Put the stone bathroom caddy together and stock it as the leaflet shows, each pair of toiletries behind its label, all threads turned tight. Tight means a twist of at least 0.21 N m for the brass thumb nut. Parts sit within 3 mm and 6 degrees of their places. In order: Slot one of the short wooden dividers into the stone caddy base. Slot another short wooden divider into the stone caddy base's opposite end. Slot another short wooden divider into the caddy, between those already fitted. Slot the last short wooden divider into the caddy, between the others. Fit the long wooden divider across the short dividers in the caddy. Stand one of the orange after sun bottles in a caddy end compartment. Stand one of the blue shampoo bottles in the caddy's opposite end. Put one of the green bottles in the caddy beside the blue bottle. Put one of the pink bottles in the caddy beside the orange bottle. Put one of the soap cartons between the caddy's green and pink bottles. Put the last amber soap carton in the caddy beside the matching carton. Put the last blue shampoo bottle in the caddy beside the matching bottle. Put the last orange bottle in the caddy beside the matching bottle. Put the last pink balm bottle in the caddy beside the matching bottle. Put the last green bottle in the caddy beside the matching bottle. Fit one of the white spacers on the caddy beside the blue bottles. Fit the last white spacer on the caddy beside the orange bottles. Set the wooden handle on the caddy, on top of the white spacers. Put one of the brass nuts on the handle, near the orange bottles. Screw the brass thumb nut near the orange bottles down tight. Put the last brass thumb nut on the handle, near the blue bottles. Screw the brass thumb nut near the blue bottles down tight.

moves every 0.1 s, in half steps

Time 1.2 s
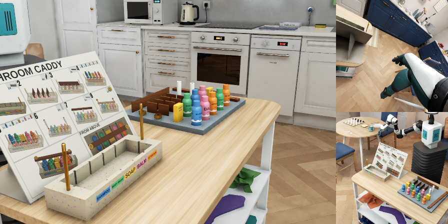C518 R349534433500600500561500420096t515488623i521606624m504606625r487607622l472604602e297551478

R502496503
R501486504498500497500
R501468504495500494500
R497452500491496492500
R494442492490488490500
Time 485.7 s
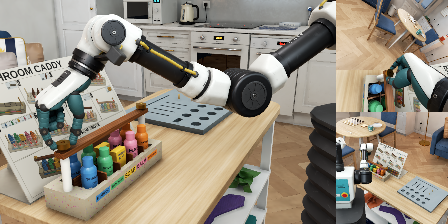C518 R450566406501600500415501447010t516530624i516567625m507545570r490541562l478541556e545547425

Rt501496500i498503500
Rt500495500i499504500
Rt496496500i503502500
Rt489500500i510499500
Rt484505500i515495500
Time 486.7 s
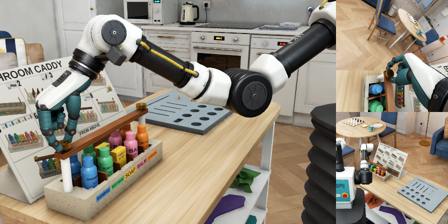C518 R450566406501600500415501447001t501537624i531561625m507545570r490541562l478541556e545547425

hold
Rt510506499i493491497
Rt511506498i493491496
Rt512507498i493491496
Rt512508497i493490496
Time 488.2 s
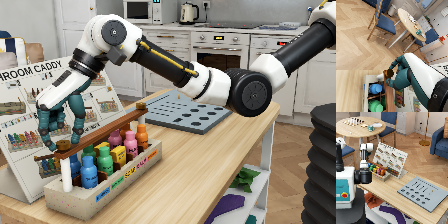C518 R450566406501600500415501447016t509526624i522570625m507545570r490541562l478541556e545547425

Rt489509499i510492499
Rt499510499i502491498
Rt507512499i495488497
Rt510512499i493487497
Rt510507500i494490498
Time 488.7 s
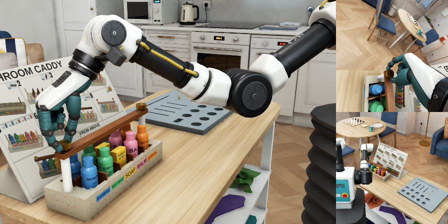C518 R450566406501600500415501447001t501537624i530561625m507545570r490541562l478541556e545547425

Rt511506499i494491497
Rt511506498i493491496
Rt511507498i493490496
Rt511508497i493490496
Rt511509497i493489496
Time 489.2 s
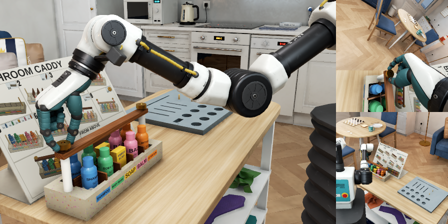C518 R450566406501600500415501447007t508533624i524565625m507545570r490541562l478541556e545547425

Rt511510496i494488496
Rt509511496i495487496
Rt508512496
Rt502498500i498501500
Rt500495500i499504500
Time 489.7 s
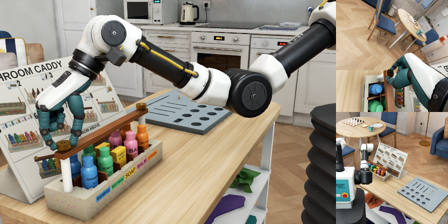C518 R450566406501600500415501447010t517531624i515567625m507545570r490541562l478541556e545547425

Rt499494500
Rt494496499i504502499
Rt487501500i511498500
Rt483506500i515494500
Rt486508500i514493500
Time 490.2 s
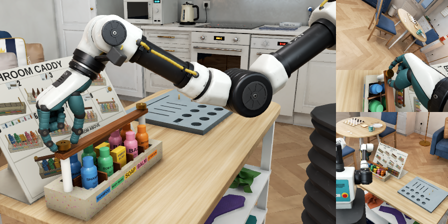C518 R450566406501600500415501447014t505527624i525569625m507545570r490541562l478541556e545547425

Rt495509500i505491499
Rt504511499i497489498
Rt510513499i493487497
Rt511508499i494490497
Rt510506499
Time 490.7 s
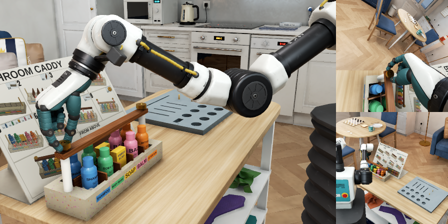C518 R450566406501600500415501447000t502537624i529560625m507545570r490541562l478541556e545547425

Rt510506499i494491497
Rt511506498i493491496
Rt511507498i492491496
Rt512508497i492490496
Rt512509496i493489496
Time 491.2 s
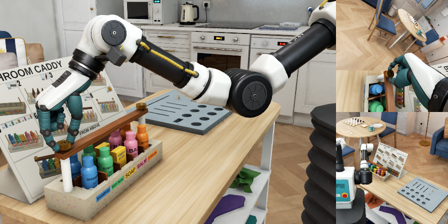C518 R450566406501600500415501447007t508532624i522565625m507545570r490541562l478541556e545547425

Rt511511496i494488496
Rt509512496
Rt504499500i498500500
Rt501496500i499503500
Rt501495500i500504500
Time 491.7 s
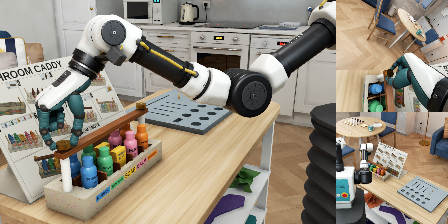C518 R450566406501600500415501447012t517529624i515568625m507545570r490541562l478541556e545547425

Rt497496499i502503499
Rt490499499i508500499
Rt484504500i514496500
Rt484508500i515492500
Rt491509500i509491500
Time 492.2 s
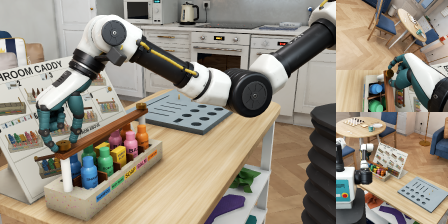C518 R450566406501600500415501447014t504527624i526569625m507545570r490541562l478541556e545547425

Rt501511500i501490499
Rt508512499i494488497
Rt510512498i492487496
Rt510506499i493490497
Rt511506499i494490497
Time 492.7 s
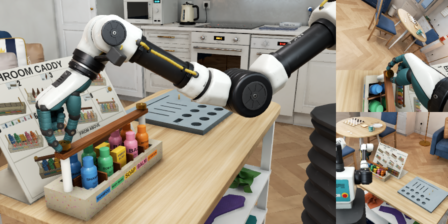C518 R450566406501600500415501447001t502537624i529562625m507545570r490541562l478541556e545547425

Ri494490496
Rt512507498i493490496
Rt512508497i492490496
Rt513509497i492489496
Rt512511496i493488496
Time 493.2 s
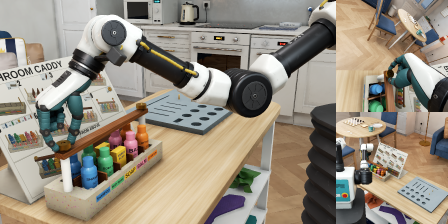C518 R450566406501600500415501447008t507532624i522566626m507545570r490541562l478541556e545547425

Rt511512496
hold
Rt502497500i499501500
Rt501494500i499504500
Rt499495500i500504500
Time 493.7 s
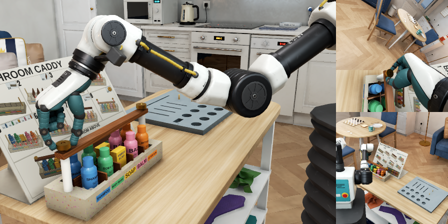C518 R450566406501600500415501447013t516528624i515569625m507545570r490541562l478541556e545547425

Rt493497499i506501499
Rt487502499i513497499
Rt484507500i516493500
Rt488508500i512492500
Rt496510500i503491499
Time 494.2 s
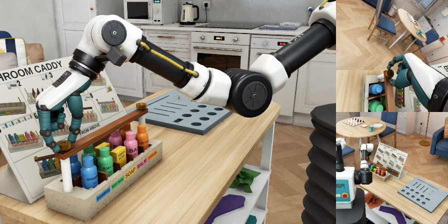C518 R450566406501600500415501447011t502529624i529567625m507545570r490541562l478541556e545547425

Rt505512499i496489497
Rt510513499i493487497
Rt510507500i493490498
Rt510506499i494491497
Rt511506498i494491496
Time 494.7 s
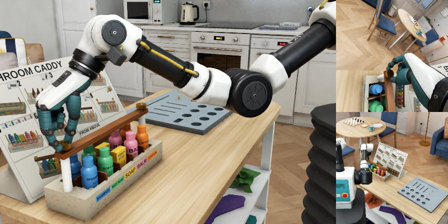C518 R450566406501600500415501447002t503536624i529562626m507545570r490541562l478541556e545547425

Rt511507498i493491496
Rt511507497i492490496
Rt511508497i492490496
Rt511510496i494489496
Ri495488496
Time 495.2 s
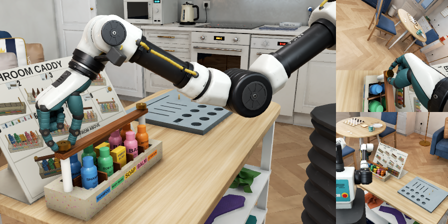C518 R450566406501600500415501447009t512531624i519566625m507545570r490541562l478541556e545547425

Rt508512496
Rt502498500i497500500
Rt501495500i499503500
Rt500494500i500504500
R505502496t496496500i504503500
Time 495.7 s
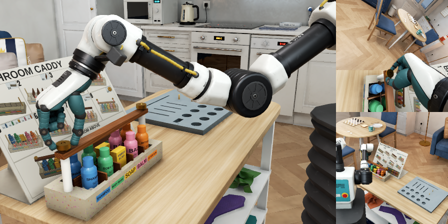C518 R450566406501600500415501447015t517527624i515570625m507545570r490541562l478541556e545547425

Rt489500500i510500500
Rt484505500i515495500
Rt485508499i514492499
Rt493509499i507491499
Rt502511499i498490498
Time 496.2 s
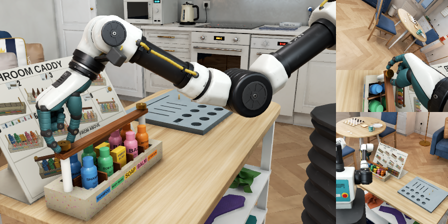C518 R450566406501600500415501447007t499532624i532563625m507545570r490541562l478541556e545547425

Rt508512499i493488497
Rt511508500
hold
Rt510506499i494491497
Rt510506498
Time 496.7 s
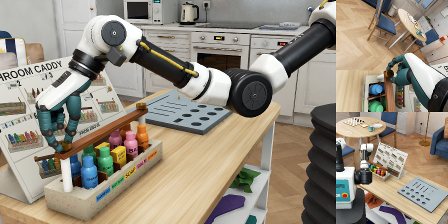C518 R450566406501600500415501447002t503536624i529561625m507545570r490541562l478541556e545547425

Rt511507497i492491496
Rt512508497i492491496
Rt513509497i493490496
Rt512511496i494489496
Rt510512496
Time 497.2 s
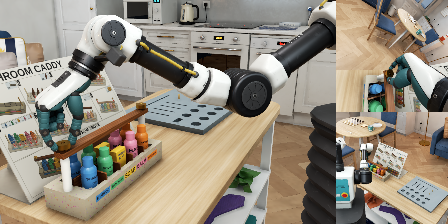C518 R450566406501600500415501447010t512530624i518566625m507545570r490541562l478541556e545547425

Rt504499500i496500500
Rt502497500i498502500
Rt501495500i499504500
Rt498496500i501503500
Rt492498500i508501500
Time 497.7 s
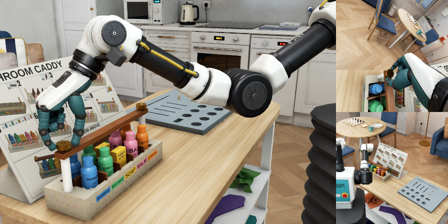C518 R450566406501600500415501447016t516526624i514570625m507545570r490541562l478541556e545547425

Rt486503500i514497500
Rt484508500i515493500
Rt489509499i510492499
Rt499510499i502490498
Rt507512499i495488498
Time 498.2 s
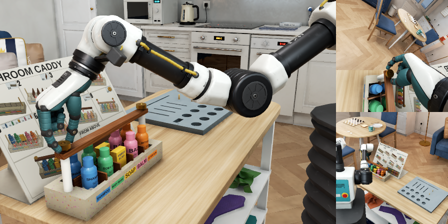C518 R450566406501600500415501447005t499534624i532563624m507545570r490541562l478541556e545547425

Rt510512499i492487497
Rt510507499i493490497
Rt510507499
Rt511507498i494491496
Rt512507498i494491496
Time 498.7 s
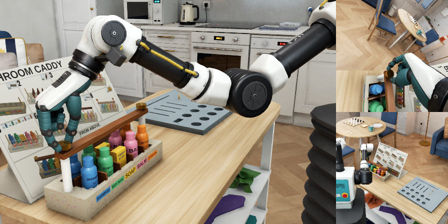C518 R450566406501600500415501447003t503535624i528562625m507545570r490541562l478541556e545547425

Rt513508497i493490496
Rt513509497i493489496
Rt512510497i493488496
Rt511511496i495487496
Ri497487496
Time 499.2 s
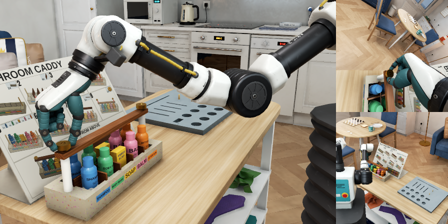C518 R450566406501600500415501447010t514530624i517567625m507545570r490541562l478541556e545547425

Rt503498500i498500500
Rt501495500i499504500
Rt499495500
Rt494497500i504502500
Rt487501500i511498500
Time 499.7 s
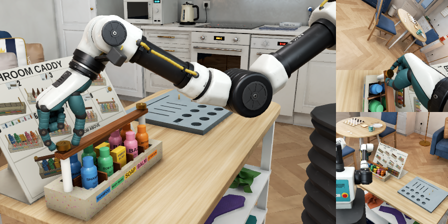C518 R450566406501600500415501447017t515526624i516571625m507545570r490541562l478541556e545547425

Rt483506500i515494500
Rt486508499i513492499
Rt495509500i505491499
Rt504511499i497490498
Rt510513499i493488497
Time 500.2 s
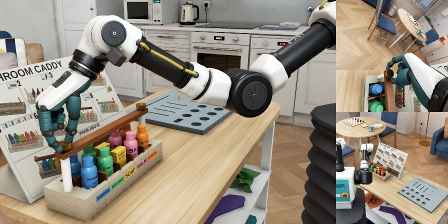C518 R450566406501600500415501447002t500536624i531561625m507545570r490541562l478541556e545547425

Rt511507499i494490497
Ri495491497
Rt510505499i494491497
Rt510506498i493491496
Rt512507497i493491496
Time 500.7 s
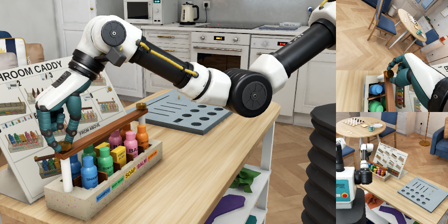C518 R450566406501600500415501447004t504535624i527562625m507545570r490541562l478541556e545547425

Rt512508497i493491496
Rt512509496i493490496
Rt511511496i494488496
hold
Rt503499500i497500500
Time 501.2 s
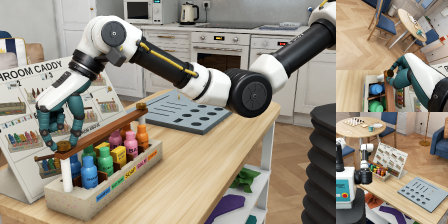C518 R450566406501600500415501447010t515530624i516566625m507545570r490541562l478541556e545547425

Rt501496500i499503500
Rt501495500i499504500
Rt497496500i502503500
Rt491499500i509500500
R505502496t484504500i514496500
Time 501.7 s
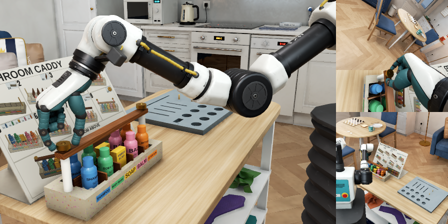C518 R450566406501600500415501447017t513525624i518570625m507545570r490541562l478541556e545547425

Rt484508500i515493500
Rt491509500i509492499
Rt501511499i501490498
Rt508512499i494488497
Rt510512498i492487496
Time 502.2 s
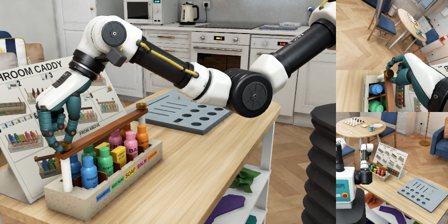C518 R450566406501600500415501447001t501536624i532561624m507545570r490541562l478541556e545547425

Rt510506499i494490497
Rt510506499i494491497
Rt511506499i494491497
Rt512507498i493491496
Rt512508497i492491496
